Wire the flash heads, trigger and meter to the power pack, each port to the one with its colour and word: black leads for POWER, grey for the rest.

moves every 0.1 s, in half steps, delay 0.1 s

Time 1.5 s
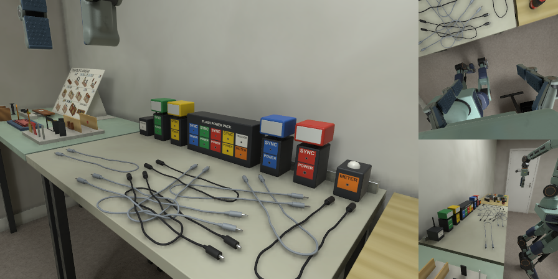C515 R466495321500600500574500433138e381404319

hold
B502503500
B507510500
B513517500
B515519500
B511515500
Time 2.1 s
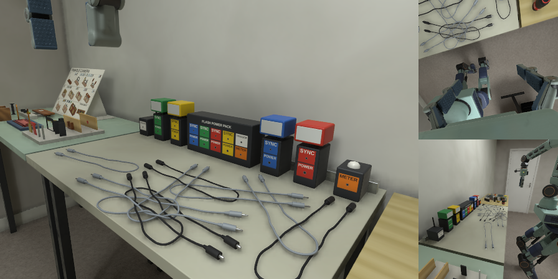C515 R465495327500600500574500433138e380404324

hold
hold
hold
hold
hold
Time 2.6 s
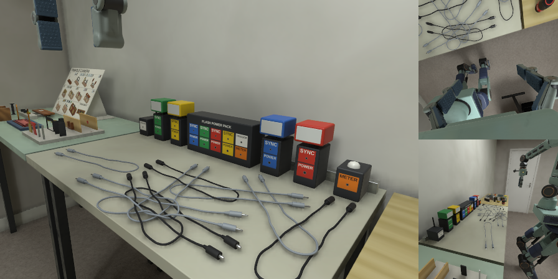C515 R464495330500600500574500433138e379404328

hold
R500502500
R500510500e500510500
R500522500e500524500
R500538500e500536500
R500548500e501540501
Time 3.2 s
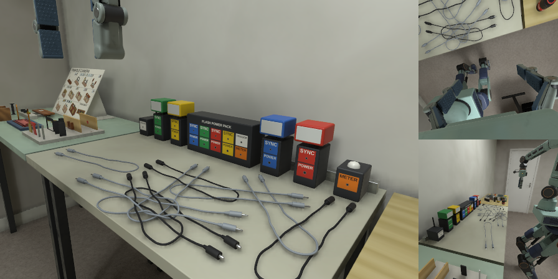C515 R464498330500600500574500433138e379406328

R500552500e503542500
R500544500e500542500
R500542500e500542500
R500538500e499542499
R500540500e499542499
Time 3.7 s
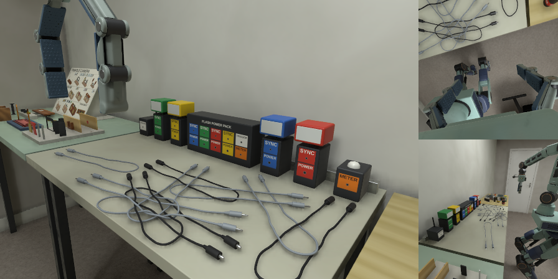C515 R464511330500600500574500433138e379417328

R500540500e500542500
R500540500e500542500
R500534500e497542500
R500526500e497538500
hold
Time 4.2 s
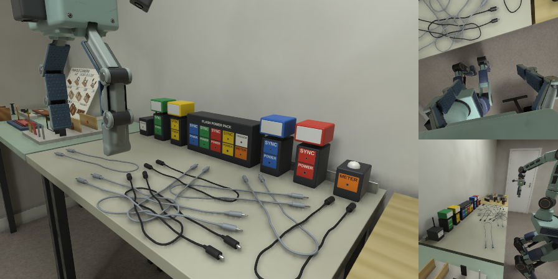C515 R464521330500600500574500433138e379428328

hold
hold
hold
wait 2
R506502505500498500500
R519502517501496499500
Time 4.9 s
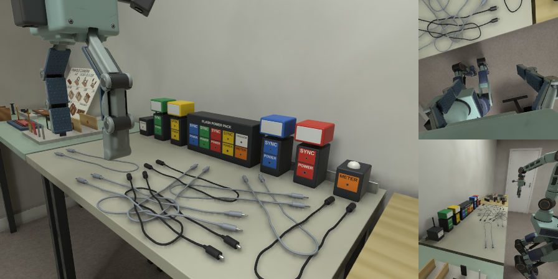C515 R464522330500600500574500433138e379431328

R540502533506492497500
R559502551510488495500
R573506569511484494500
R587512589512480492500
R593516603515478492500
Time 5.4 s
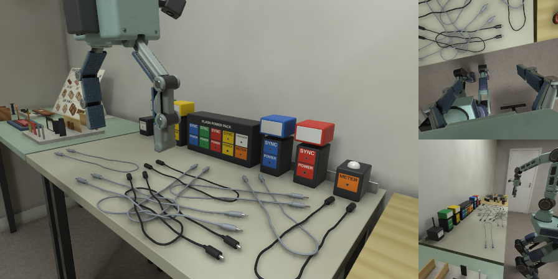C515 R476523341503600506580501440138e390431331

R599522620517476491500
R597528631518474489500
R590534639521474489500
R582536639521476489500e581536544
R573538639521478489500e575540549
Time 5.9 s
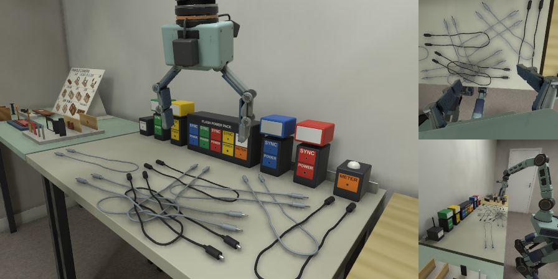C515 R502529373506598521591503460138e415437340

R560540633519480491500e566542546
R548538619518484492500e556542540
R536532603515488492500e543538533
R525526579512490492500e531530525
R517518556511492494500e521520516
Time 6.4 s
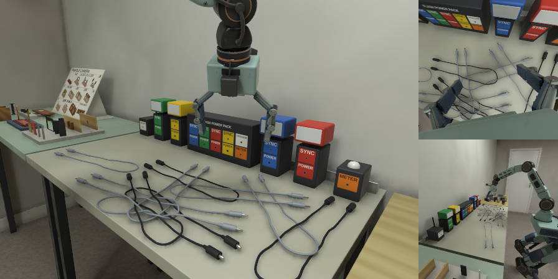C515 R517539406507593537597502476138e433449352

R509510532
R505504513
hold
hold
R499500499
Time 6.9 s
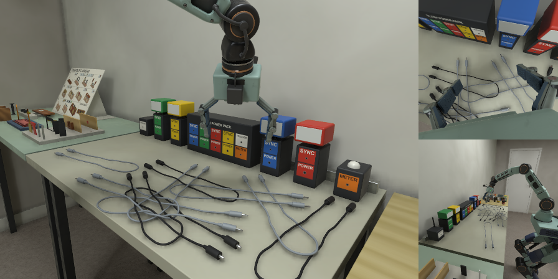C515 R520542414508591541598500480138e436452355

R500502500500498500460
R503508503500496500460
R507518507500492500460
R512534514500484500460
R519548517500478500460
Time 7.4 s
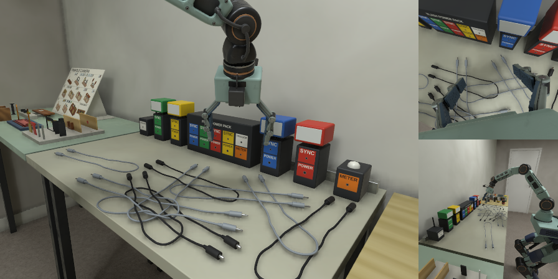C515 R520544415507591541599500483118e438453355

R524554521501476499460
R522552520501476499460
R516538515501482499460
R509524511500490500462
R504510504500496500500
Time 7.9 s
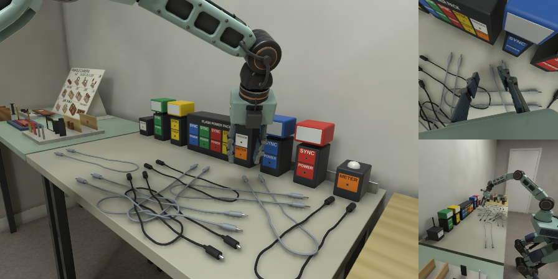C515 R526556419499591542600500503046e449466358

hold
hold
hold
R501508501
R503518503500498500500
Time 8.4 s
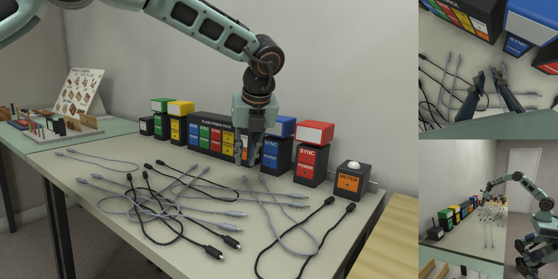C515 R526558420498591542600500505022e450468358

R504532504500496500500
R506540503500496497500
R506542503
R504534501500498500500
R501524501
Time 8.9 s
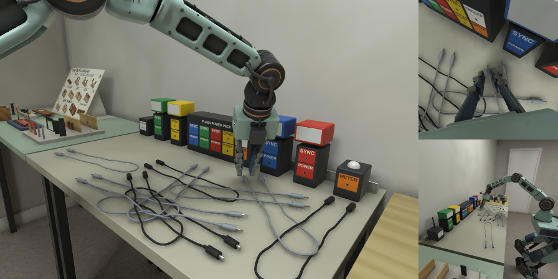C515 R527566421498591542600499508022e453472359

R500514500
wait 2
R500500500
hold
R500500500500500500478
hold
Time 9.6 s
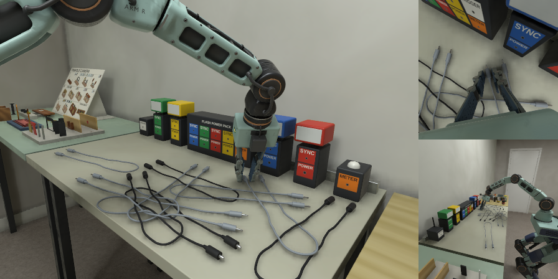C515 R527569421497591542600499508022e454474359

hold
hold
hold
hold
hold
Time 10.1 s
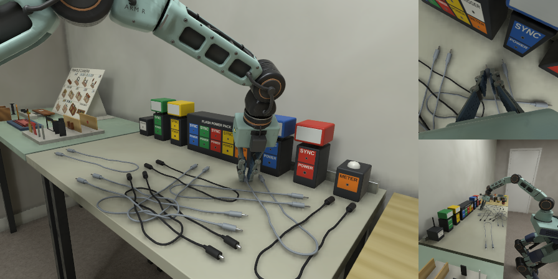C515 R527569421497591542600499508011e454474359

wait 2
R500494500
R500486500500502500500
R497474503501508499500
R496466507501514499500
R492464515503524500500
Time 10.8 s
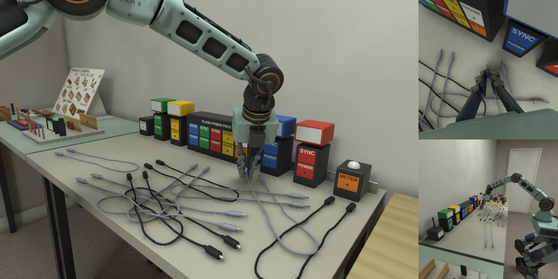C515 R527566421499590543600499504011e453471359

R487468523503536500500
R480478534503544500500
R477488541503548500500
R475496545503550500500
R474498547504548498500
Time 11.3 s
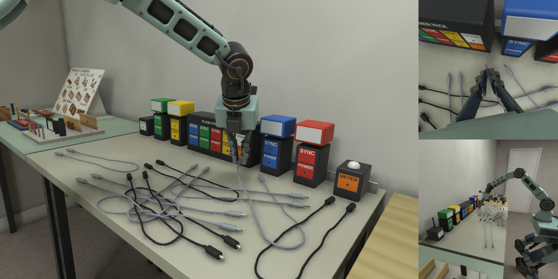C515 R523560429515589543595499467011e442461362

R478502545504546498500
R482506543503542500500
R488508537501532499500
R496508529501520499500
R502508518501510499500
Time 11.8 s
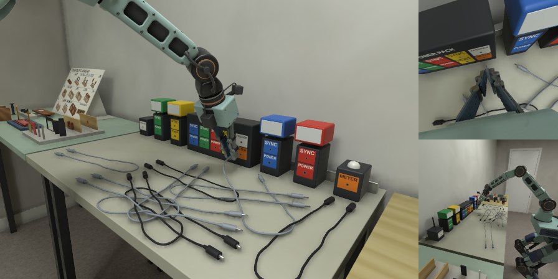C515 R518561441532588537577499436011e430458374

R505508510500504500500
R503504506
hold
hold
hold
R504500504
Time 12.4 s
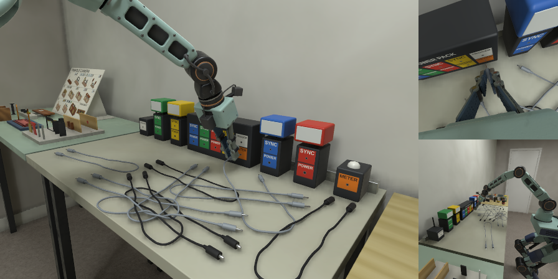C515 R519562443533587536575499434011e429459377

R510500509
R512500511
R512500511
R511500512
R511500512e501512514
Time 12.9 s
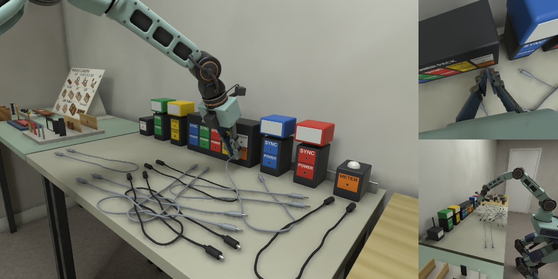C515 R521562445533588536575499434011e431462379

R511498515
R512498516
R512498516
R517498520
R515498519
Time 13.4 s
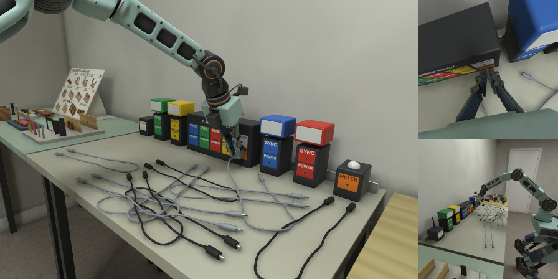C515 R523562446531589534575499434011e431464382

hold
R506498508
R503500506
R499500501
R499500499
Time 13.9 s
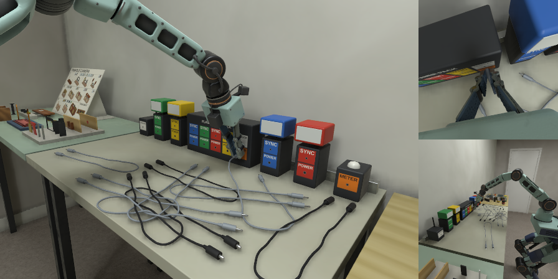C515 R523562447532588535575499434011e432465382

R497500497
hold
hold
R499500499499500501511
hold
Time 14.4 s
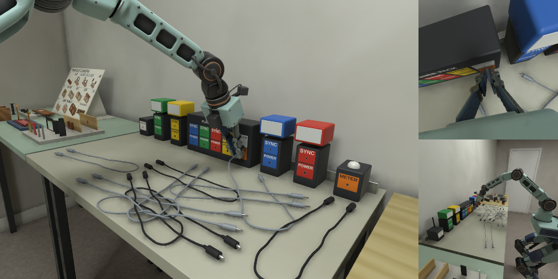C515 R523562447533587536575499433011e431464381

hold
hold
R497498497
R496494496
R491484492501498499500
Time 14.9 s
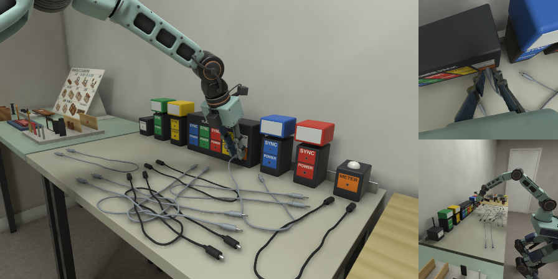C515 R523561447532588535575499433022e431464381

R485476489501494499500
R474474487500484500500
R461476492499474501500
R450484498499462501500
R441492503499452501500
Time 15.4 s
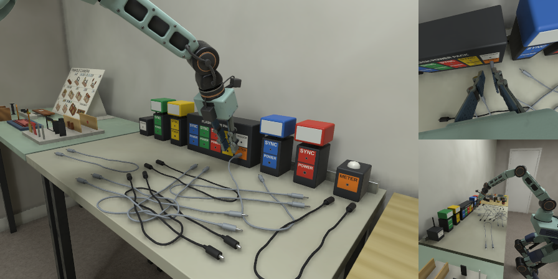C515 R516556444527588540584499445022e429458375

R438498506499448501500
R434500508499448501500
R432500509497446500500
R431502508496446502500
R434502508496446502500
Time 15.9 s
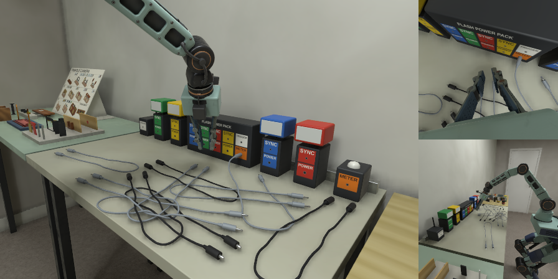C515 R498555446506589546600498491022e431454367

R434500508499446501500
R434502508499448501500
R434502508497448500500
R432502506497446500500
R434502508497448500500
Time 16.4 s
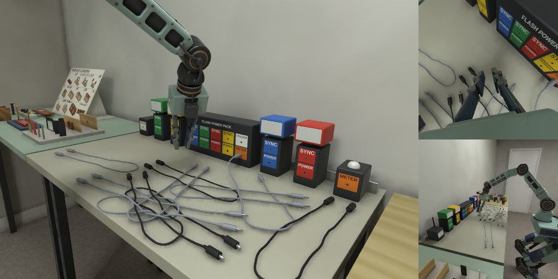C515 R480556448484590541592499540022e433455366

R439506507497450500500
R449510505499456499500e501512520
R465510503499466499500
R477510501499476499500
R489508501500488500500
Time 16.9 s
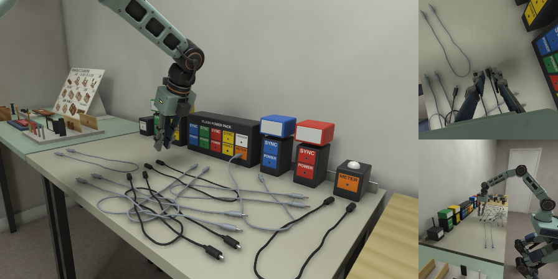C515 R467557450470591529569499572022e434457369

hold
hold
hold
R500508500
R500518500
R500530500
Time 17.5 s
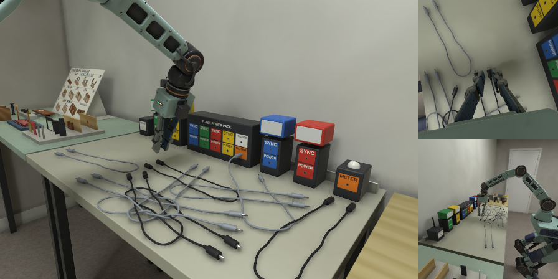C515 R466559450469591529567499574022e435458370

R500538500
R500540500
R500534500
R500522500
R500512500500500500500
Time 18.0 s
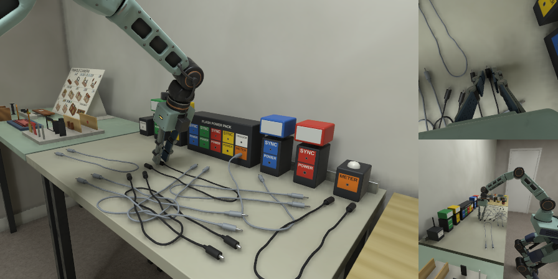C515 R466569450469591529567499574022e437462372

hold
R500502500
hold
hold
R500500500500500500478
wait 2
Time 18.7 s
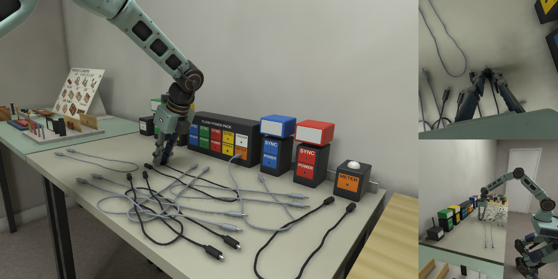C515 R466570450469591529567499574019e438462372

hold
hold
hold
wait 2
R500496500
R500490500
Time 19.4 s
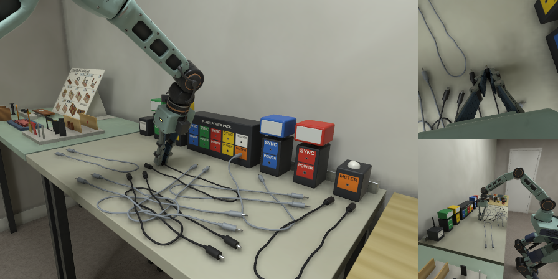C515 R466570450469591528567499574013e438462372

R501480501500506500500
R503472503500514500500
R506466505500526500500
R509466508500536500500
R516472512500546500500
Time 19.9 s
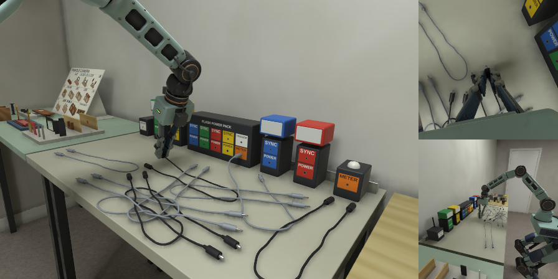C515 R467563451474591533577499564013e435459370

R522482517500552500500
R527492521500554500500
R529496524500556500500
R532500524500556500500
R532500524500556500500
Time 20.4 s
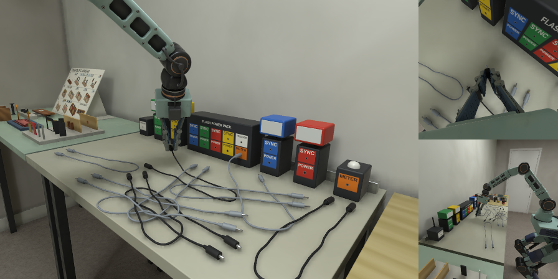C515 R474560456492591541598500520013e428453370

R531500525500554500500
R531498525501554499500
R532500524501556499500
R532500524500558500500
R531500525499554499500
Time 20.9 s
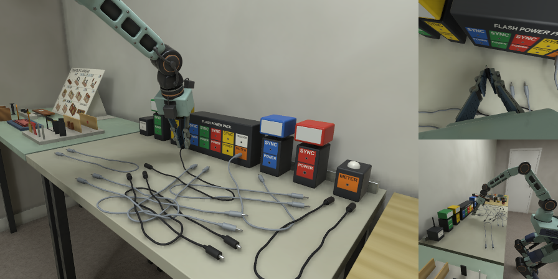C515 R482559462513590541595500469013e420453377

R529502524499550499500
R528506523500544500500e466528553
R525510520500532500500
R519510517501520499500
R512508511
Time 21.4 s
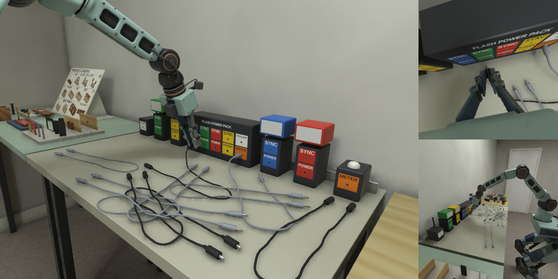C515 R490561468528591532576499435013e412460391

R506504508
R503502503500500500500
hold
hold
R504500504
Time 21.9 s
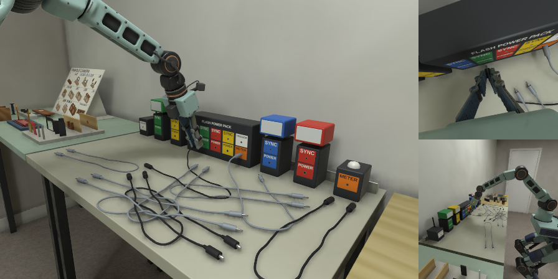C515 R491562470529590532575499434013e412462393

R508502510
R509502511501502499500
R509500511
R511498512
R513500512
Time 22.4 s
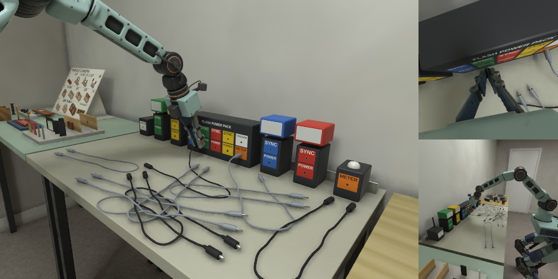C515 R493562472530590532574499433013e413464394

R513498515
R515498516
R512498514
hold
R505498507
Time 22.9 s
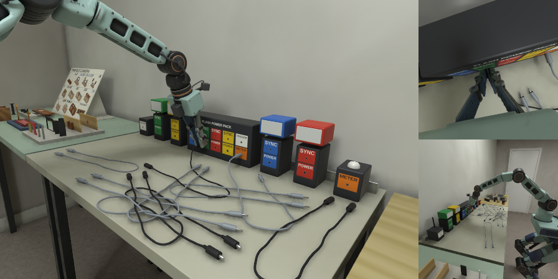C515 R495562473529591531574499433013e415467396

R502500504
R500500500
R497500497
hold
hold
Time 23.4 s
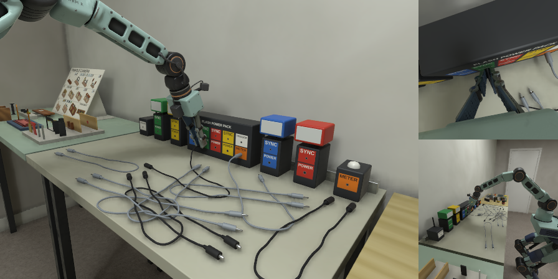C515 R494562473530590532574499433013e414466395

R497500497499500501510
R497500497499500501509
hold
hold
R500498500
R497494497
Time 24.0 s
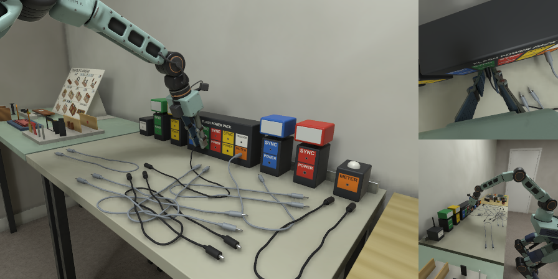C515 R494562473529590532574499433022e414466395

R495488493
R492480482501498499500
R490474469501496499500
R492474449500494500500
R494480432499492501500
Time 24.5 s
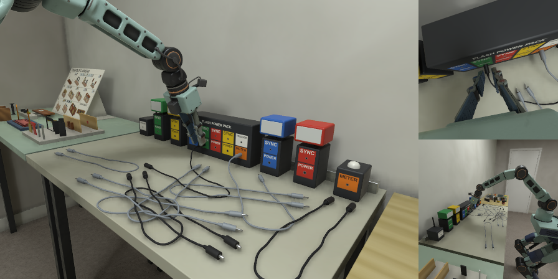C515 R492558469530590533575499434022e412461391

R499490415499488501500
R501498409499486501500
R503506416499488501500
R501512431497490503500
R501514457499492501500
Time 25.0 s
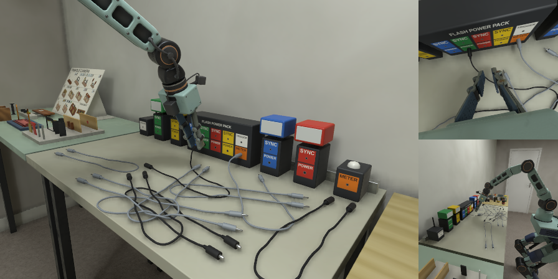C515 R492556448526590535582499442022e414449376

R500512473499494501500
R499506489
hold
hold
hold
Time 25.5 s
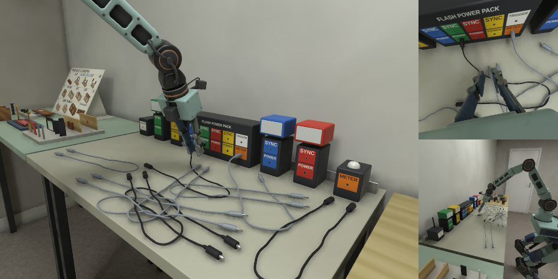C515 R492558441523590536584500446022e416447371

R506506505500498500500
R512512514
R514524518500496500500
R512534516
R509538511500498500500
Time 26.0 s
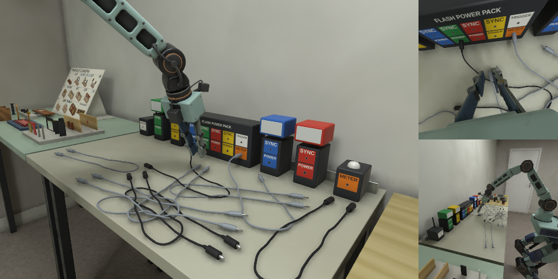C515 R493561443523591536585500447022e419450374

R503536503
R498526496
R495518490
R491510486
R491504483
